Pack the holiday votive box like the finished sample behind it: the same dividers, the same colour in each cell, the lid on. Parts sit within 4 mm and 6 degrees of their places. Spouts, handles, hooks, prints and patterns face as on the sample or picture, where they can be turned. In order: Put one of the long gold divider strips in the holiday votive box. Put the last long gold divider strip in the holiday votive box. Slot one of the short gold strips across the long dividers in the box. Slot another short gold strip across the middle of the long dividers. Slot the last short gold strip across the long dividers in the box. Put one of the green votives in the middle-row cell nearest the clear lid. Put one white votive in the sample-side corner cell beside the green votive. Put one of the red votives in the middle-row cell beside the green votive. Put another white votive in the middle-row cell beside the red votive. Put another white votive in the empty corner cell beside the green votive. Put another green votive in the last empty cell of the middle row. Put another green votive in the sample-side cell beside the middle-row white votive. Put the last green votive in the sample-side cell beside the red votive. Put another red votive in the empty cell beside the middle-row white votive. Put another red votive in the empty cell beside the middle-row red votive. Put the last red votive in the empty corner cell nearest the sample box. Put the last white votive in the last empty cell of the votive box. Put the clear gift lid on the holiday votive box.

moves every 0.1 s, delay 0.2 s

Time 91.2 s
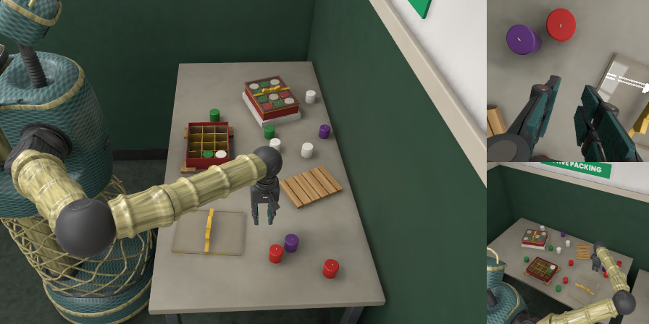C545 R516754438500600500400500498033e421671367

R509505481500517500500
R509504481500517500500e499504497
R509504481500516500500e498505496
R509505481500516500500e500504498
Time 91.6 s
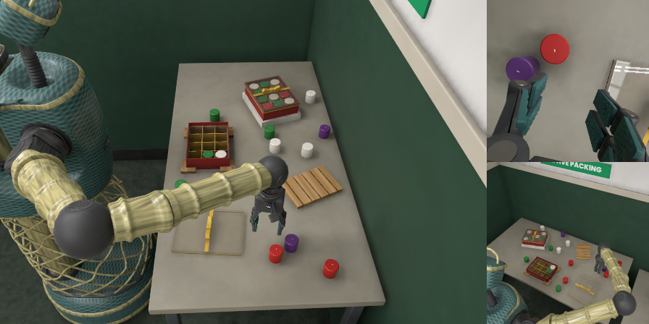C545 R519757430500600500402500521063e420671366

R509505481500516500500
R507504483500515500500
R506503487499512500500
R504502491499508499500
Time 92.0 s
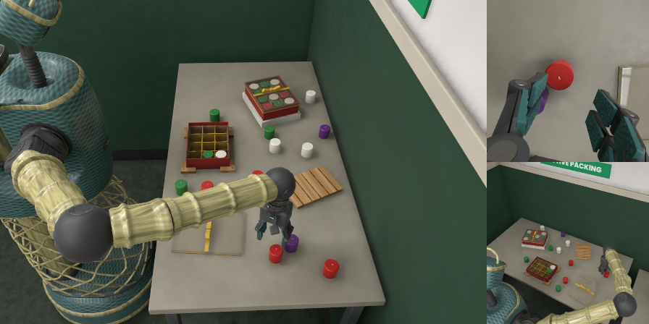C545 R523759422500600500410499544063e420673365

R502500496500504499500
hold
R500499500
hold
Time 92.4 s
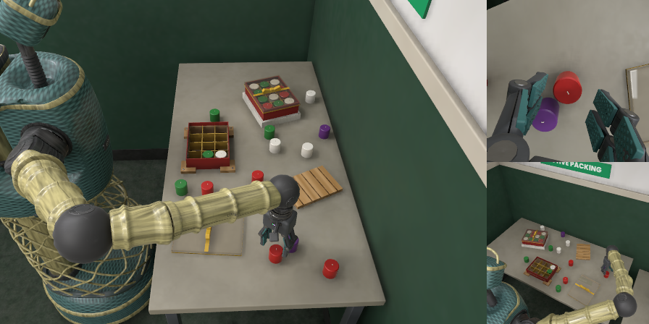C545 R525760417500600500417500555063e420673365

hold
hold
R500508501
R500516500
R500517500e504508499
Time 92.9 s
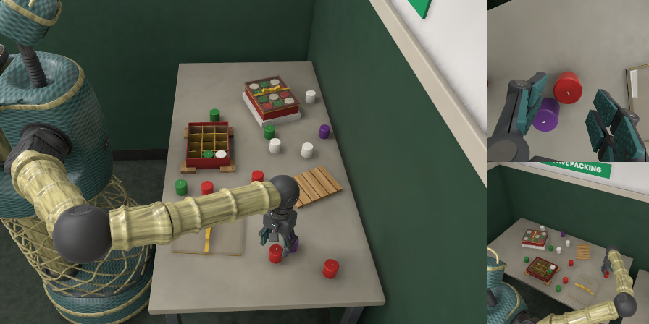C545 R525760417500600500417500555063e420673365

R500513500e503507499
R500507501e502504500
Re501501500
hold
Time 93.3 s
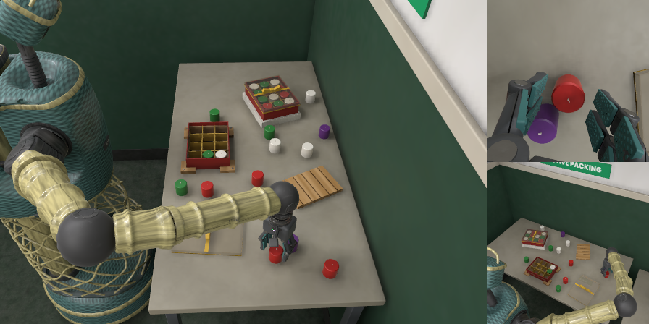C545 R525766417500600500417500555063e421676365

R499499500500500500468
hold
hold
hold
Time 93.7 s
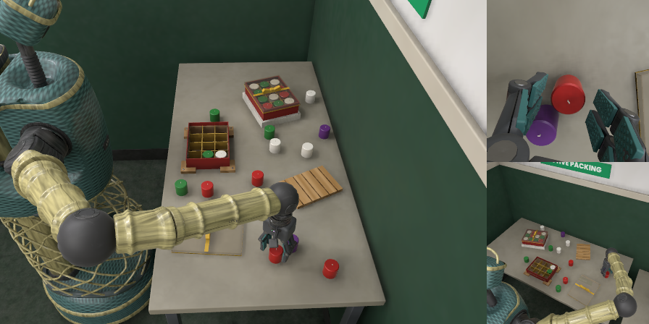C545 R525767417500600500417500555062e421676365

R500498501
R498488505
R495478511499499500500
R488475525499496500500e497488504
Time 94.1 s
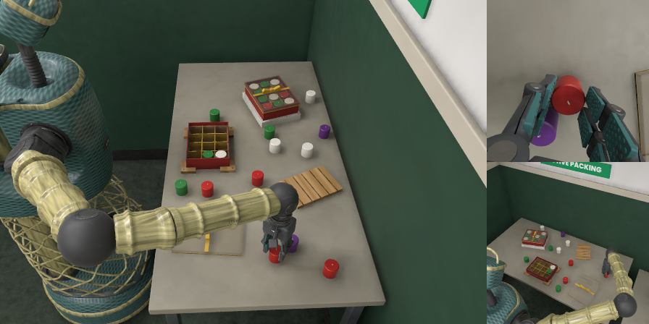C545 R525767417500600500417500555041e421676365

R481479538500494500500e498488505
R478485544500493500500e500488507
R477489547500493501500e504489509
R477492548500493501500e506490510
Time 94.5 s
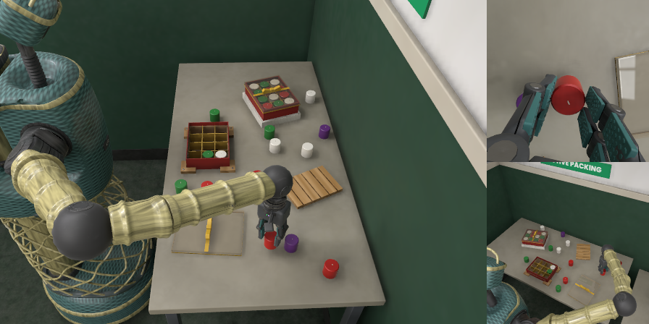C545 R521758427501600500414501551041e420671366

R477494548501493500500
R476495548501492500500
R476495547501492501500e509490515
R477495548500493501500e511491516
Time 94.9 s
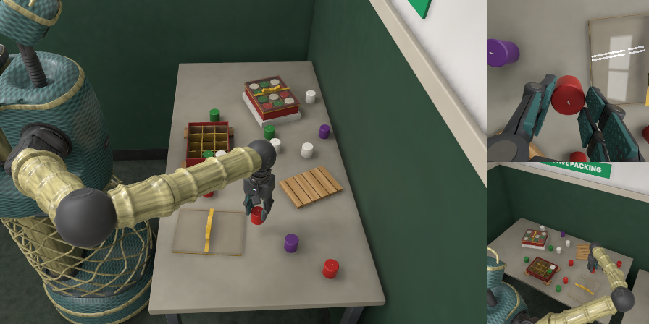C545 R511754447501600499409501542041e422666371

R477495547500493500500e512490518
R477495547500492500500e512488520
R476495548501492500500e512488522
R477495548501493501500e513489523
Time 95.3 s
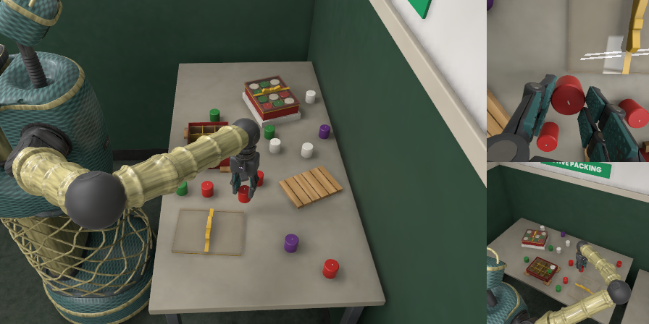C545 R500752467500600499405501531041e426661378

R477495547500493501500e514489525
R477495547500493500500e514489527
R477495547501493500500e514489528
R476495547501493500500e514489530
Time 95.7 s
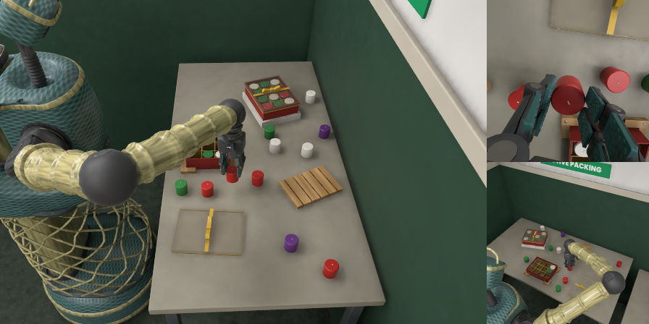C545 R490750488500600499402500520041e432655389

R477496547500492500500e514490532
R477497547500492500500e514491534
R477497547501493501500e513491535
R478499545501493501500e513493535
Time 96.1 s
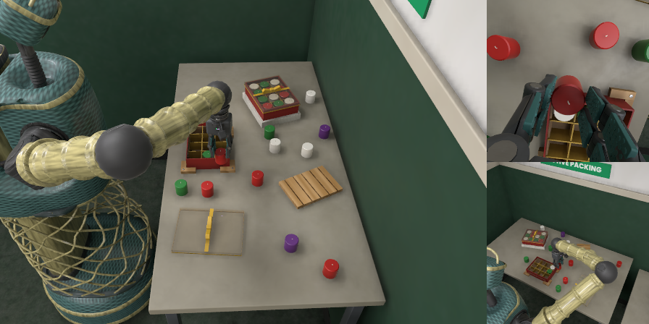C545 R479748508500600499400501509041e438650402

R480501542500493500500e513496534
R485506531500495500500
R490508520501497500500
R495506509
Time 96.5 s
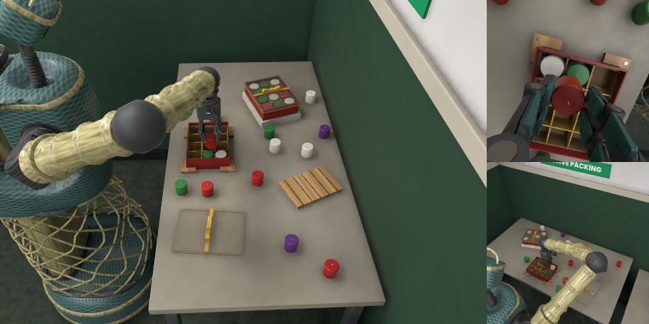C545 R471748526500600499400500499041e444647418

R499502502
hold
hold
hold
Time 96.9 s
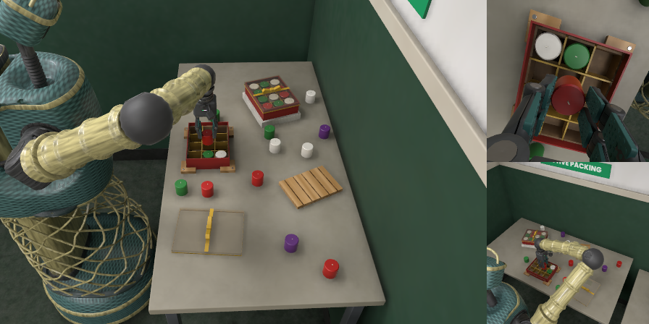C545 R467750533500600500400500495041e446647423

hold
hold
R500500499
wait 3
R499505501
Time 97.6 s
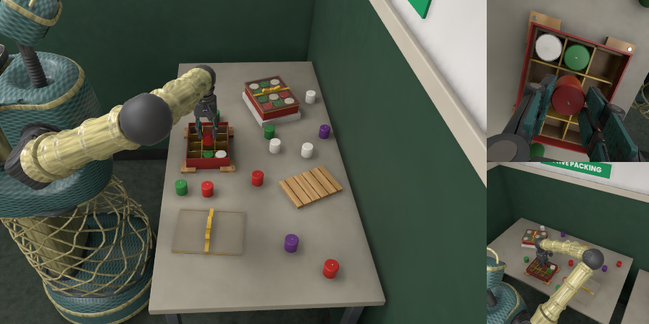C545 R467750533500600500400500495041e446647423

R499511501
R500517501
R500521500e508509504
R500522500e509511504
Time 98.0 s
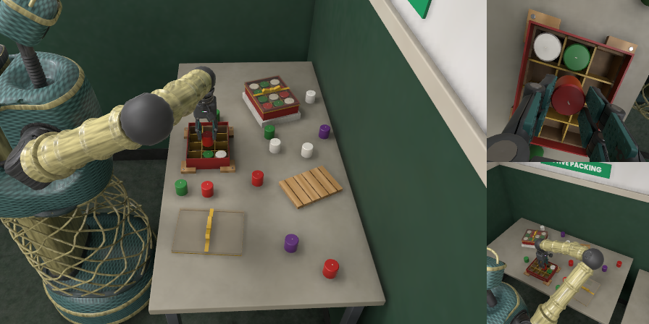C545 R467753533500600500400500495041e446648424

R500522500e508510504
R499517500e506507504
R499511500
R499505500
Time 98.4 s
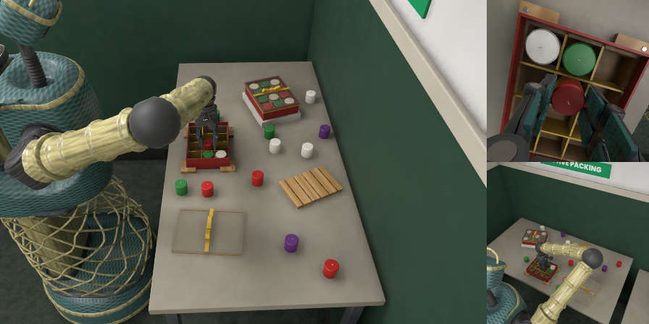C545 R467762533500600500400500496041e450652425

R500503501500500500510
R500501501500500500509
hold
R500500500
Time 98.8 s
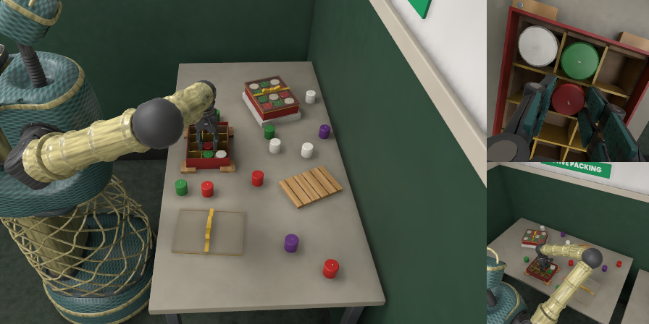C545 R467766533500600500400500495041e451653426

hold
hold
R501484500
R503469500500501500512e490489493
R512461500e491491492
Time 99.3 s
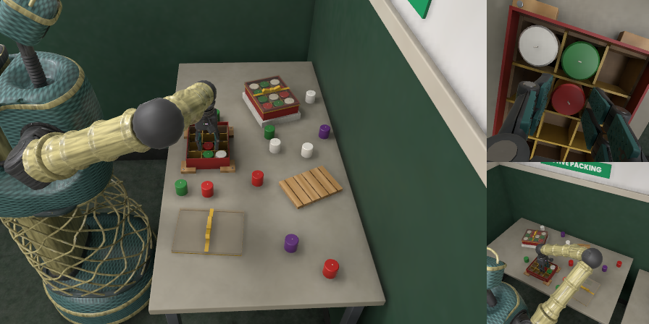C545 R467766533500600500400500495050e451653426

R526465500e494495495
R541478501e502503500
R550493501e510512506
R555503500e514517509
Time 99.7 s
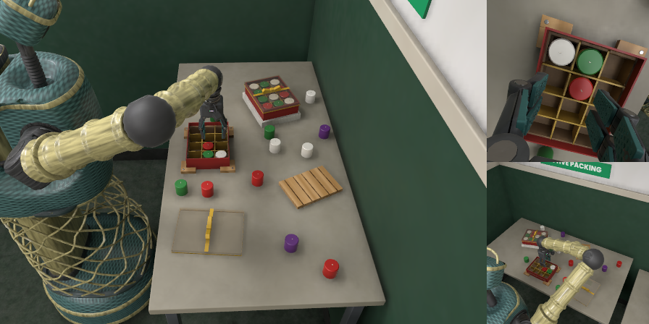C545 R475750533500600500400500496062e447649423

R557507500e515518512
R556508500e516519514
R556508501e516519516
R556509501e516520517
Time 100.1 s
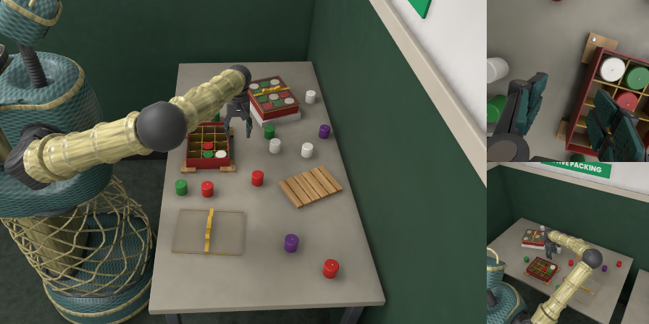C545 R499751533499600500400499496062e453655427

R556509501e516521519
R556509501e515522521
R555508501e515523524
R556508501e515524526
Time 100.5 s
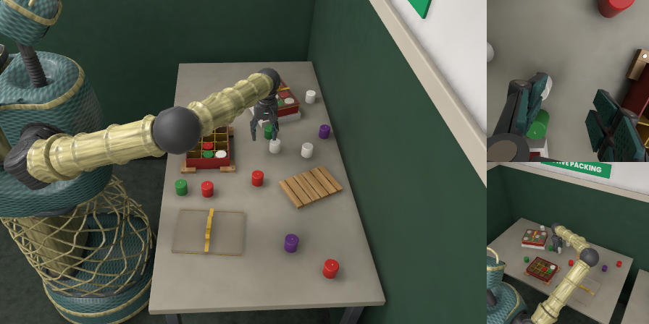C545 R523754534499600500400499496062e460664434

R556508501e515525529
R555509501e514526532
R552508500e513527533
R542506501e510523530
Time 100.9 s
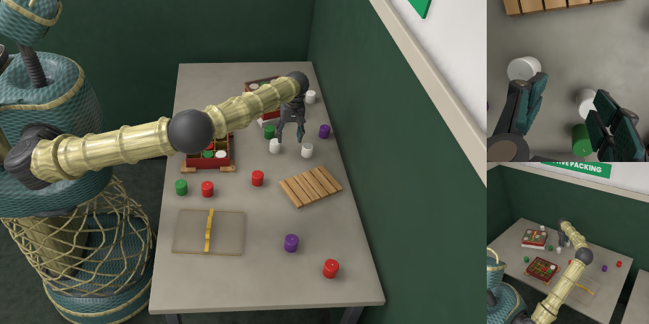C545 R544757534499600500400499496062e466675445

R530505501e507517524
R515503501
R505501500
hold
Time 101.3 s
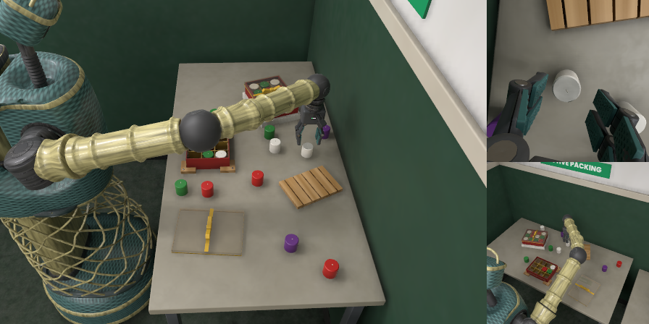C545 R563760534499600501400499496062e470685458

hold
R499508500
R498515498
R498517498
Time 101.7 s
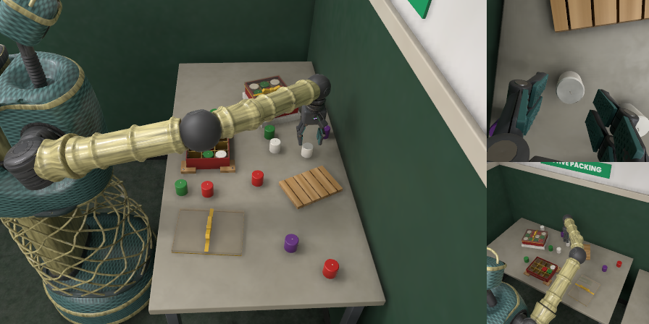C545 R563760534500600500400500496062e470686458

R499513500
R500507501
hold
hold
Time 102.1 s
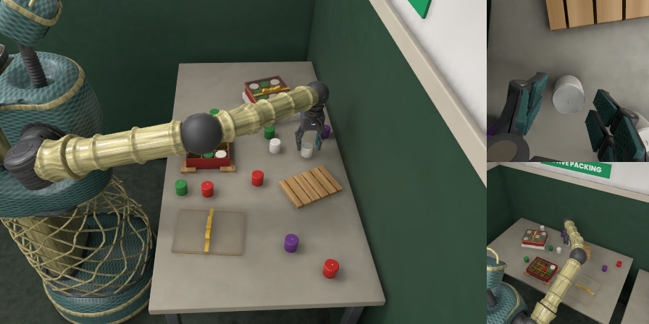C545 R563766534500600500400500496062e471688458

R499499500500500500468
hold
hold
hold
hold
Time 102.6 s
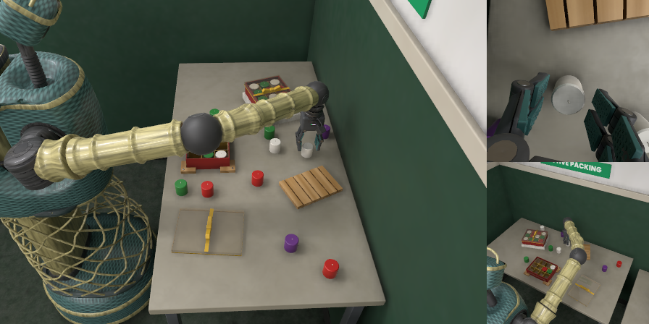C545 R563767534500600500400500496051e471688458

hold
R500498500
R498486501
R493472501e496485495
R479464503e492476486
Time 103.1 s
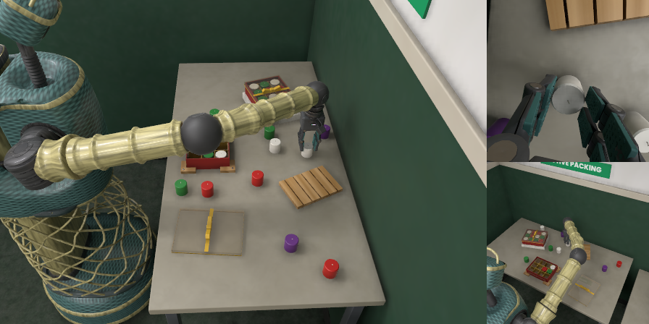C545 R563767534500600500400500496041e471688458

R465466504e489469479
R455476505e487469474
R449486507e487472475
R446494507e488476477
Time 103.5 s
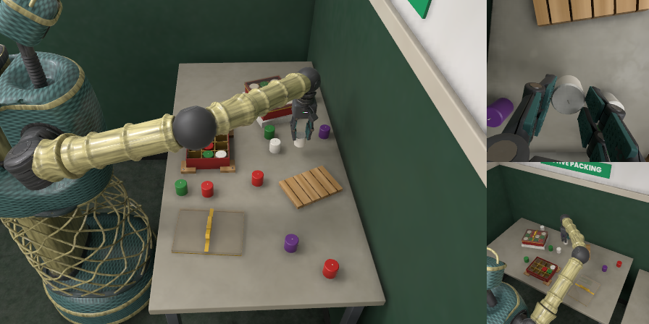C545 R552752535501600500400501496041e468678452

R445497507e488480479
R445499507e488481482
R445501507e489483485
R445501507e489483487
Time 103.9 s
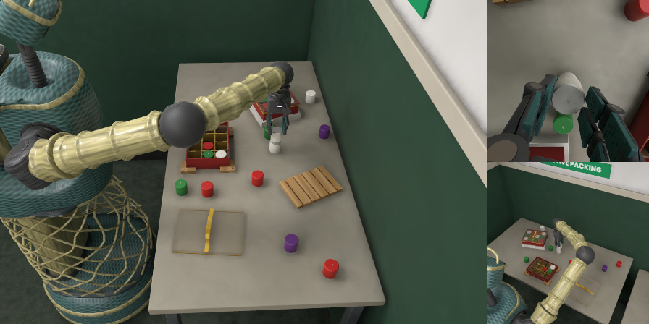C545 R529750538501600500400501496041e462667442

R445501507e489484489
R445501507e490485492
R445500507e490485494
R444501507e490485496
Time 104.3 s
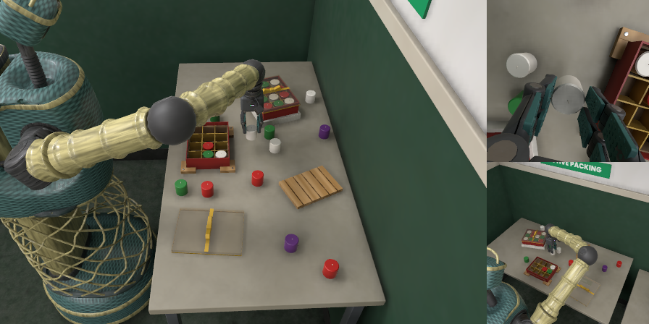C545 R508750540501600500400501496041e457659436

R445501507500499501500e490485499
R447501507e491486501
R450500507e492487502
R460501506e494490503
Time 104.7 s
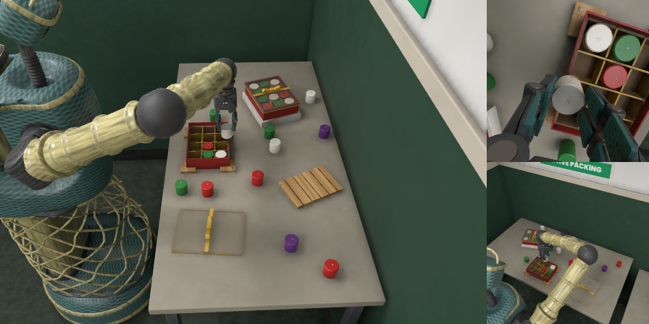C545 R485750543501600500400501496041e452651434

R473501504e496494503
R486501502e499498501
hold
hold
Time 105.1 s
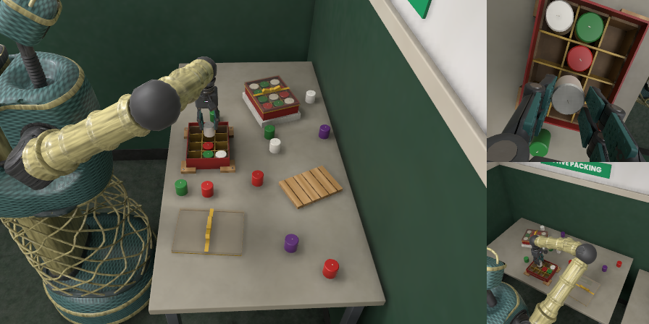C545 R467750545500600500400500495041e449647435

hold
R499505502
R498511503
R499517502
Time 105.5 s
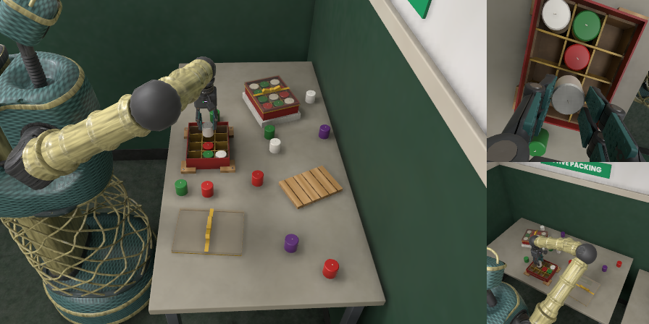C545 R466751545500600500400500495041e449647435

R500520500500501500500
R500521500e507510504
R499521500e508511504
R499517500
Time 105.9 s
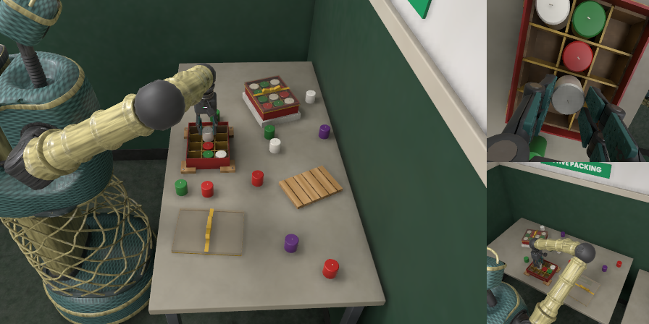C545 R466758546500600500400500496041e451648437

R500511500
R500505501
R500503500500500500510
R500501500500500500509
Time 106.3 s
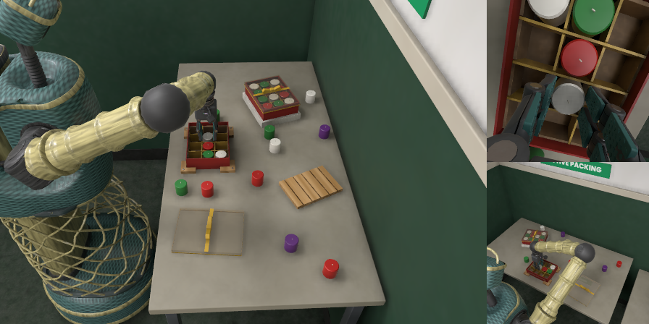C545 R466765546500600500400500496041e454652439

hold
hold
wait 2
R501486500
R503473500500500500512e492491492
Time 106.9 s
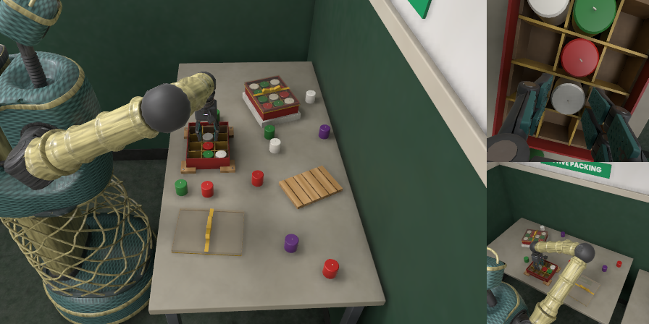C545 R466765546500600500400500496050e454652439

R512469499e494494490
R524475497e497498492
R539486496e502505495
R547496496e508513498
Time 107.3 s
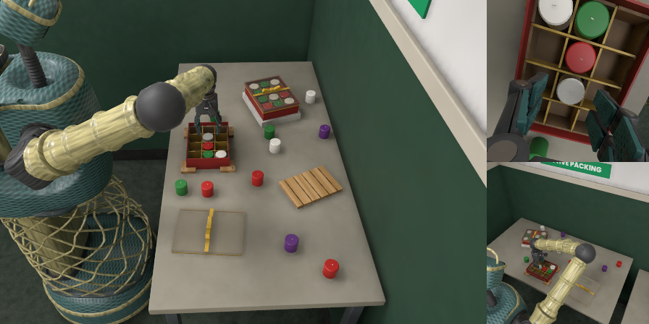C545 R467758546500600500400500496062e451649436

R550504495e511517501
R551507495e512518503
R551508495e512518505
R551508495e511518507
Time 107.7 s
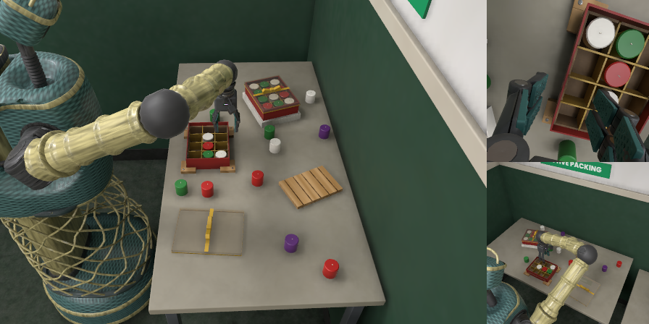C545 R484753544499600500400499496062e454654435

R550508495e511518509
R550508496e511519510
R549508496e512519512
R546507496e511519512
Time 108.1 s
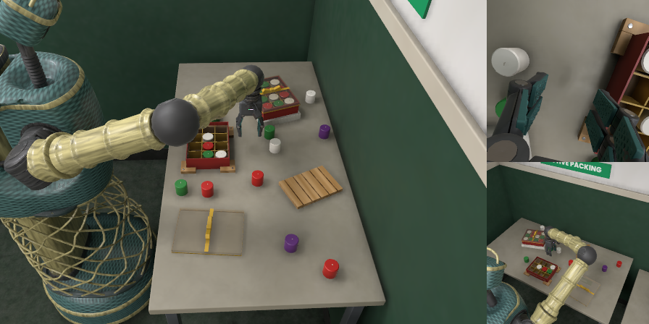C545 R507756542499600500400499496062e459662438

R537505497e508514511
R526504498e506511509
R513502499
hold
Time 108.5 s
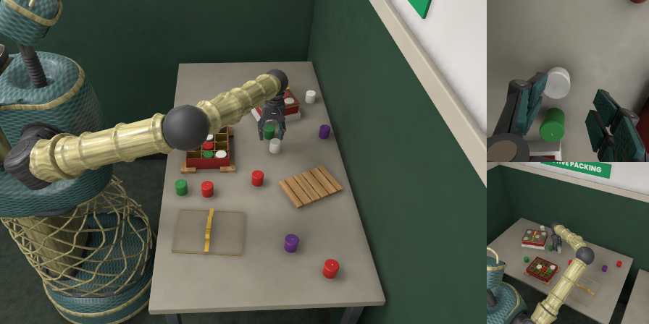C545 R527759540499600500400499496062e464670443

hold
hold
R500508500
R499515500
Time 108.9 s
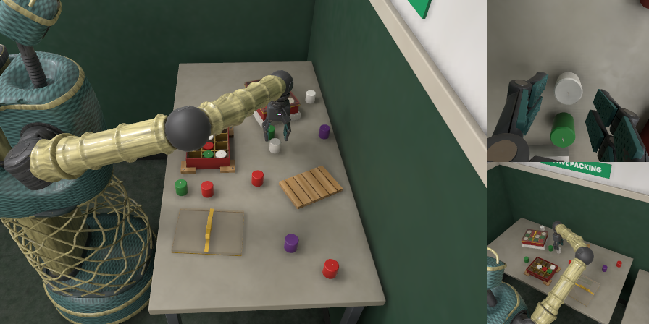C545 R532760540500600500400500496062e465672444

R499516500
R500511501
R500506501
hold
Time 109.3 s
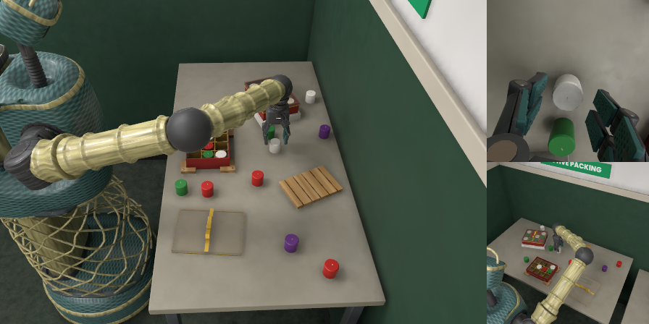C545 R532765540500600500400500496062e465673444

hold
R500499500500500500468
hold
hold
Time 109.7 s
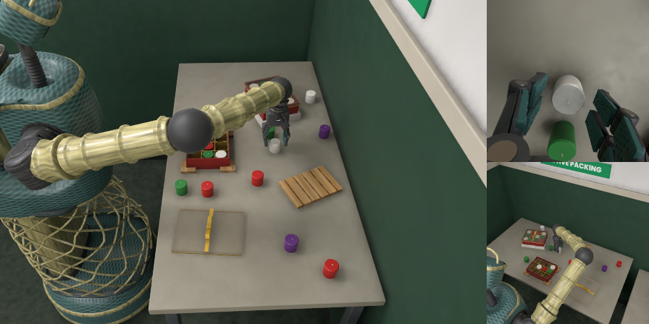C545 R532767540500600500400500496062e466674445

hold
R499498500
R497487500e498495497
R494474499e494488494
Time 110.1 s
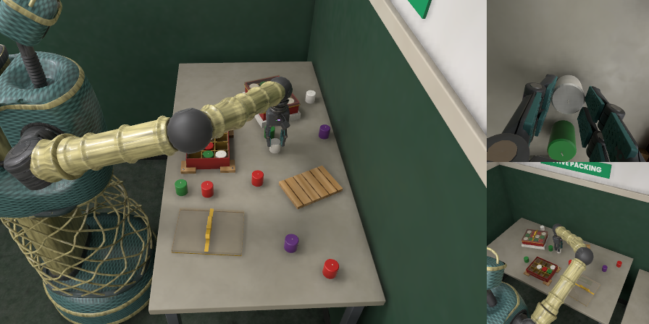C545 R532767540500600500400500496040e466674445

R483467496e489479488
R470467492e486475481
R460475490e484475476
R453484488e483478474
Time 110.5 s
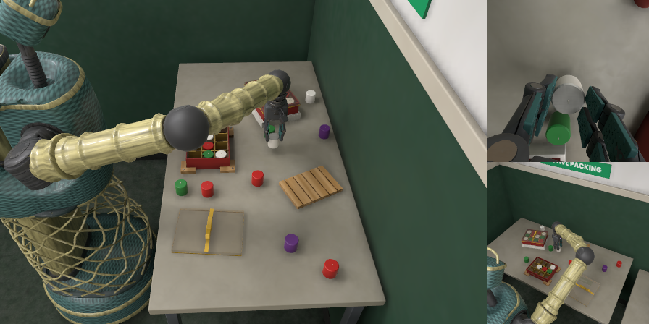C545 R528758539500600500400500496040e463669442

R450493488e483481474
R450497488e484484475
R449499488e485486477
R449501488e485487478
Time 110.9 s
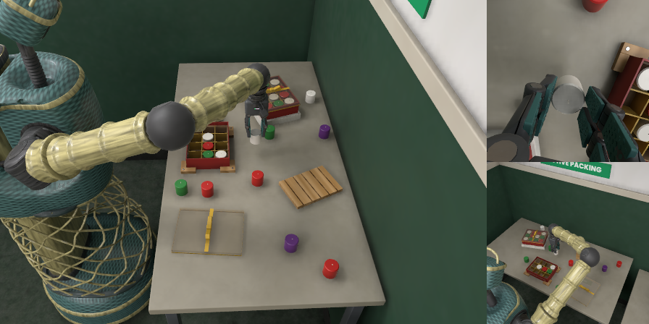C545 R509750534501600500400501496040e455659431

R449501488e485488479
R449501487e484488480
R449501488e485489482
R450501488e485489483
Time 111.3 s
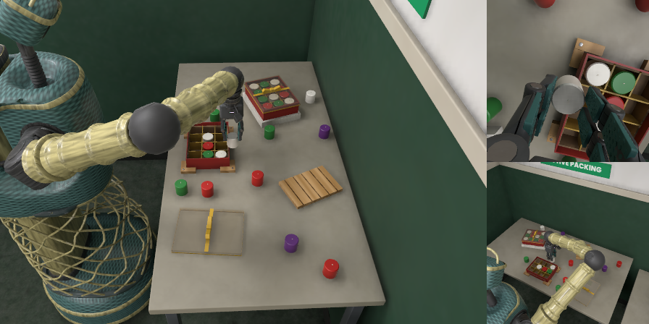C545 R488750528501600500400501496040e449652421

R451501488e485490485
R454501489500499501500e486491486
R464501492e490493490
R476500494e493496494
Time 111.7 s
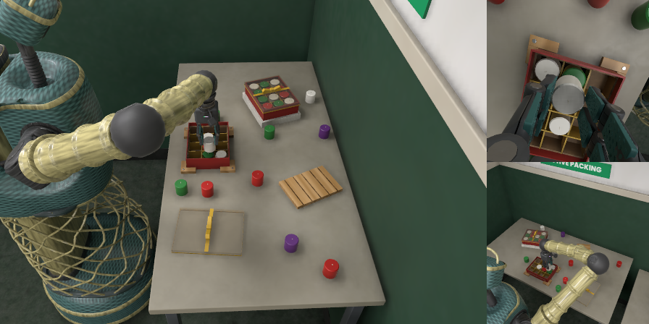C545 R466750523501600500400501496040e442647413

R488501497e497499497
R496500500e500500499
hold
hold
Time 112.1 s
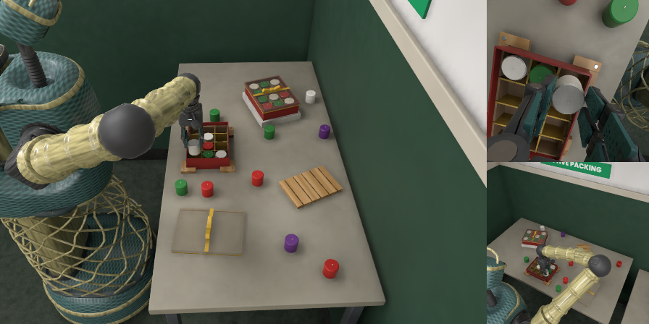C545 R455750520500600500400500495040e438645410

R499505501
R499511501
R500514501
R500514500
